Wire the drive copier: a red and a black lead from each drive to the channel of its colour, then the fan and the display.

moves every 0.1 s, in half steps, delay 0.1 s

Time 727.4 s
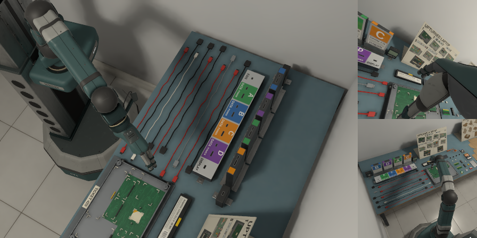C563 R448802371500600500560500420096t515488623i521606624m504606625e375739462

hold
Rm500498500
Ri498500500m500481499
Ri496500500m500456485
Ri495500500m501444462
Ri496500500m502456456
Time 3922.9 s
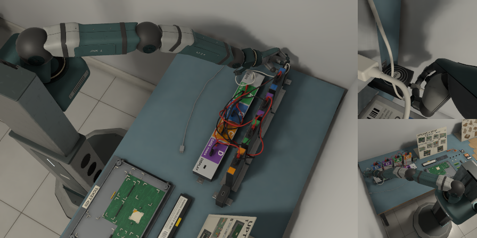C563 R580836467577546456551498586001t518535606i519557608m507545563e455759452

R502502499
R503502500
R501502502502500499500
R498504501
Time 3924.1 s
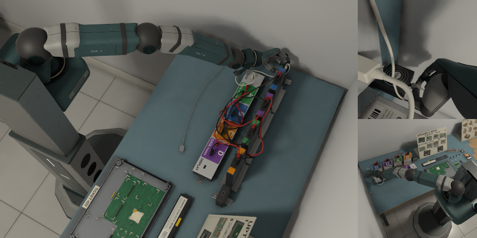C563 R580837467577545456551496586001t518535606i518557608m507545563e455760452

hold
Rt502512494i502488493
R502504499t502513494
R502506499i503487493
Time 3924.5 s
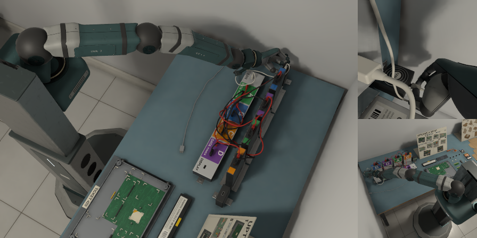C563 R580837467577545456551496586001t518535606i518557608m507545563e455760452

hold
R498506501i503487492
hold
R497508500502500499500
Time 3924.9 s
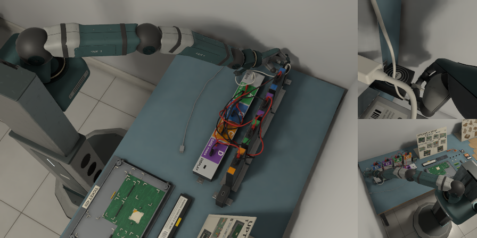C563 R580837467577545456551496586001t517536606i518557608m507545563e455760452

R498508497
R498508497
hold
R499510498
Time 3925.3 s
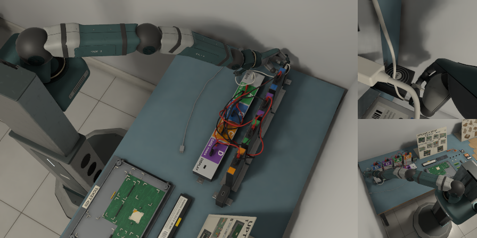C563 R580837467578545456551495586000t517536606i518557608m507545563e455760452

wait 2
R499508498
hold
Rt503514493i503486491
R499510498t503515492i503485490
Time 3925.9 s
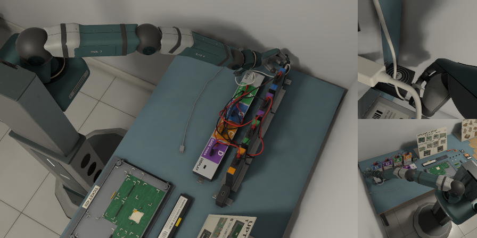C563 R580837467578545456551495586000t517536606i518557608m507545563e455761452

R499512498
R496514498
R496514498500500500500
hold
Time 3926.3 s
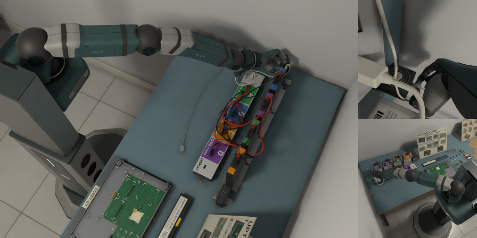C563 R580838467578545456551495586000t517536606i519558609m507545563e455762452

hold
R499508498t504513493i502485491
R499506498t504512494i502486492
R500504500t504511494i502487492
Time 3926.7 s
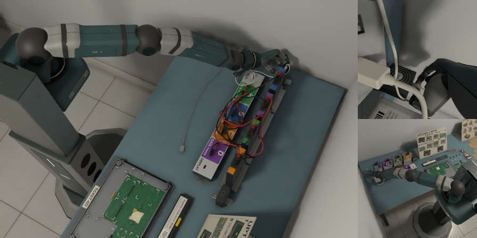C563 R580838467578545456551495586000t517536606i519557609m507545563e455762452

R500502500t503511495i502488493
R500500500t503510495
R500498500i502489493
R500498500
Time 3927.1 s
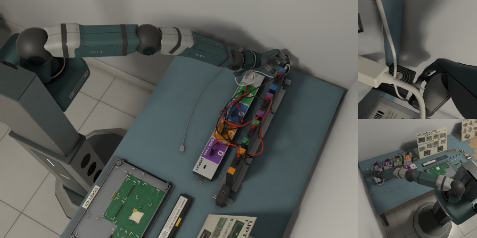C563 R580838467578545456551495586000t518536606i519557608m507545563e455761452

R500496500t502508496i502490494
R500494500t501505498i501494497
R501494502t501504498i501495497
R500494500i501494497
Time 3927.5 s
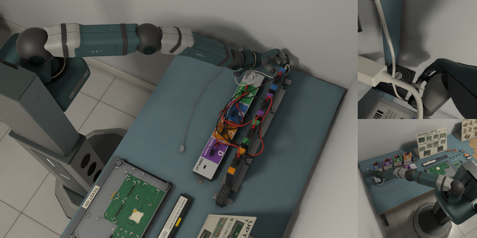C563 R580838467578545456551495586001t519535606i518557608m507545563e455760452

Rt501506497i501493496
Rt501508497
Rt501509496i502492495
Rt500507497i501493497
R500498500t500502499i500498499
Rt500499500i500501500
Rt500496500i500503500
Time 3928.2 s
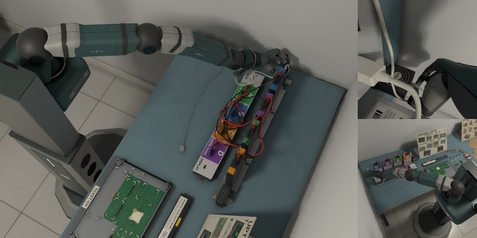C563 R580837467578545456551495586001t519534607i518557608m507545563e455760452

R500500500t500496501i500504500
R500502500500500500500
Rt499500500i499503500m500499502
Rt499501499m500499505
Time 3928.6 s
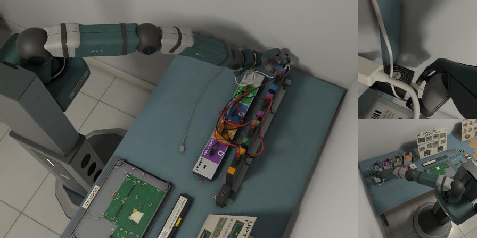C563 R580837467578545456551495586007t519530608i518561608m507545563e455760452

Rm500499504
Rm500499505
Rm500500504
R498498501m500500504
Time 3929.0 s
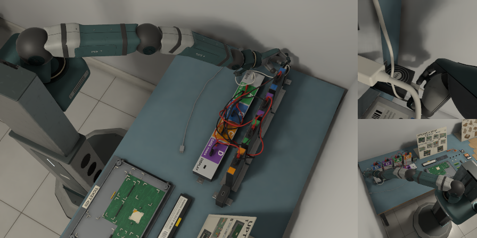C563 R580837467578545456551495586006t518531607i518562608m507544568e455760452

R490488507m500500504
R481474511500498500500m500500502
R470460520500498500500t499500500m500500502
R460450524503496500500t499495500i500505499m500500502
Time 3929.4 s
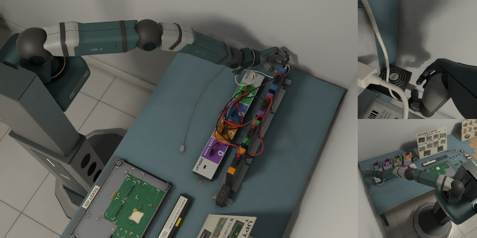C563 R577834469578545457550495586006t518531606i518562608m507544572e456750453

R447438526503496500500t498484502i498517501
R437430526502496503500t498485503i498516501
R430434526503496508500t498488502
R428448527508498514500t499495500
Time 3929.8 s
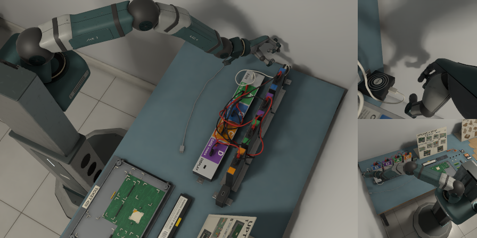C563 R565820475579546460548494588028t516517609i516577609m507543574e453726456

R434474528512502523500
R443496527514504532500
R448508528513506535500
R450510527513508535500
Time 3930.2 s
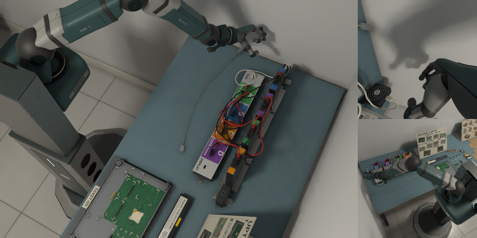C563 R551817481569563464550495587032t516514608i516579609m507543574e449713459

R448510523513510535500
R445508523512510533500
R444506521510512535500
R443504520510512535500
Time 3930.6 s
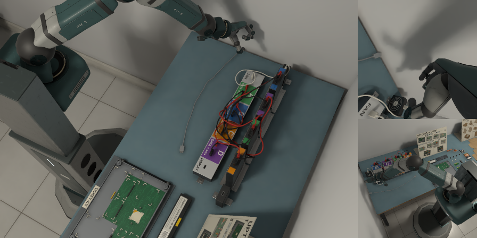C563 R539819486549581467556500583032t516514608i516579609m507543574e445707461

R440500519508514534500
R436498517508514534500
R433494514505516534500
R435494513504516532500
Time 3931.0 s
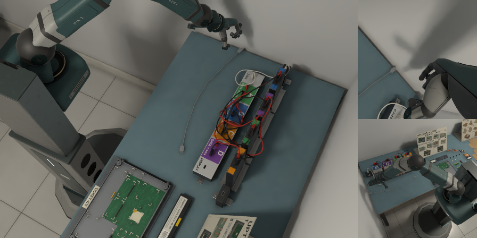C563 R525820489524592468563510577032t516514608i516579609m507543574e441701462

R460496509503510520500
hold
R498502501
hold
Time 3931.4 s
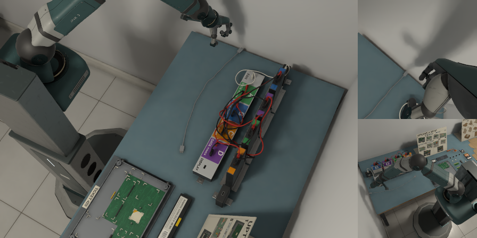C563 R518819491511594468566517573032t516514608i516579609m507543574e440699463

hold
hold
R500516483507514500500t501512498i501489498
R501534467514528499500
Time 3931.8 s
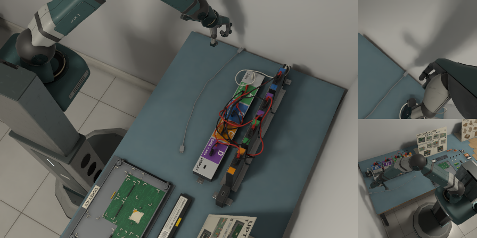C563 R518819491511594469567517572031t516514608i516579609m507543574e440699462

R499540461519534499500i501490499
R497538462519534499500t501501499i501495500
R495536459519534499500
R495534459518534497500
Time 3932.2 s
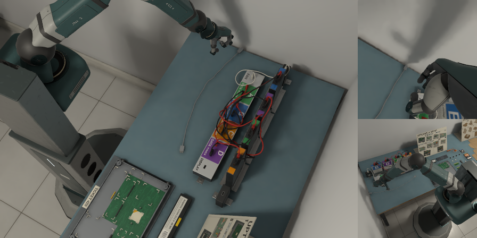C563 R517828483504598480583508555015t517525606i517567608m507543574e443703459

R495532459519532496500t500502500
R491534460520532497500t500503500
R491532460520534497500t500501500i500498499
R491528460520532497500t500505498i501494497m500500498
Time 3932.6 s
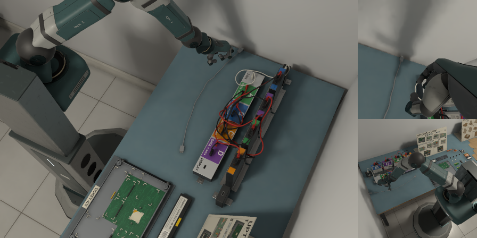C563 R515835475503600493594500533014t517526606i518566608m507543574e446706455

R488528459520532497500t500501500i499500500m499500500
R489526461520532497500i499502501
R486524461520532497500m500500501
R485522459521530495500
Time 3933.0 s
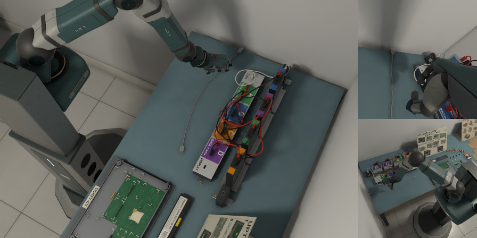C563 R513841468505600508599494509012t517528606i517566608m506543574e449709451

R483522460521532495500
R483520460522532496500
R482518461522530496500
R482516461521530495500
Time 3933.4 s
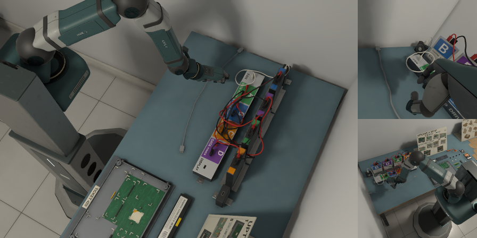C563 R509845460511597522598492485012t517527606i517566608m507543574e451713446

R479514461522530494500
R476512460522530494500
R476510460522530494500
R475510462524530495500
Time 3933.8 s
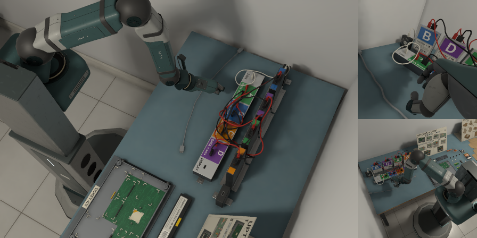C563 R505848453522591534592492462012t517527606i517566608m507543574e453717441

R476508463524530495500
R476506463524530492500
R473504463524528492500
R472502466521526492500
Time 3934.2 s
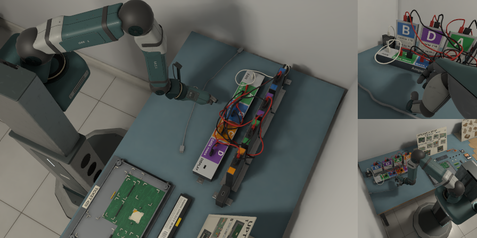C563 R500849445535583544581497442012t517527606i517566608m507543574e454720436

R482502479514516495500
hold
hold
R502500499500500500500
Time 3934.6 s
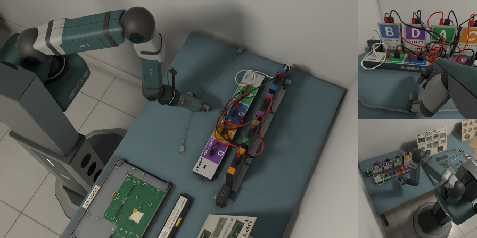C563 R498849442542578546575500434012t517527606i517566608m507543574e455722434

B501500500
B506500499
B517500498
R500500503 B530500497
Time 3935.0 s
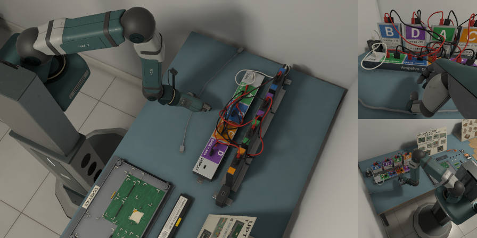C563 R498849443542578547575500434012t517527606i517566608m507543574e456722437

B542500496
B551500494
B557500493
B562499493
